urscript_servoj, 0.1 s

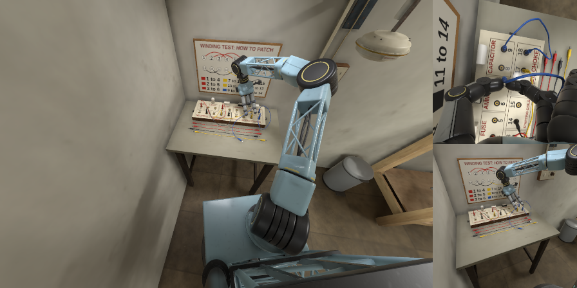R joints 34 63 60 76 -68 88 -140, 829 -141 112, -13 -34 -93, -98 18 7, 3, tips 0 -15 159, 30 125 156, 0 11 161, -30 107 171. Torso joints 444. Base. Camera 13 195 786, 58 -7 -81, -12 -99 0
servoj([0.5976, 1.0920, 1.0403, 1.3232, -1.1831, 1.5308, -2.4401])
rq_move(250)
set_thumb([0.000, -0.015, 0.159])
set_index([0.030, 0.125, 0.156])
set_middle([0.000, 0.011, 0.161])
set_ring([-0.030, 0.107, 0.171])
set_torso([0.444])
set_base([0.000, 0.000, 0.0000])

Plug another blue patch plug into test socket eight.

servoj([0.5999, 1.0872, 1.0273, 1.3581, -1.2187, 1.4784, -2.3962])
rq_move(255)
set_thumb([0.000, -0.001, 0.149])
set_index([0.030, 0.126, 0.156])
set_middle([0.000, -0.011, 0.145])
set_ring([-0.030, 0.110, 0.168])
